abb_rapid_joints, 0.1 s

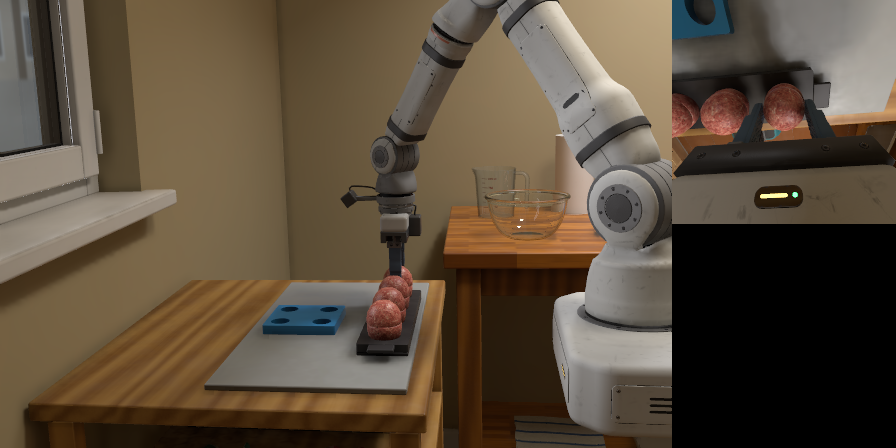R joints 38 30 116 0 34 -39, 433 -292 67, 1 0 -100, 1 -100 0, 52. Torso joints 556. Base. Camera 267 1190 440, 18 -97 -18, -98 -18 -4
MoveAbsJ [38.1,29.9,115.7,0.2,34.1,-38.9], vmax, fine, tool0;
g_MoveTo 52.0;
Set_torso [556.2];
Set_base [0.0,0.0,0.0];

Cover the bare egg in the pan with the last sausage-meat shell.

g_MoveTo 67.0;
Set_base [0.1,0.0,0.0];
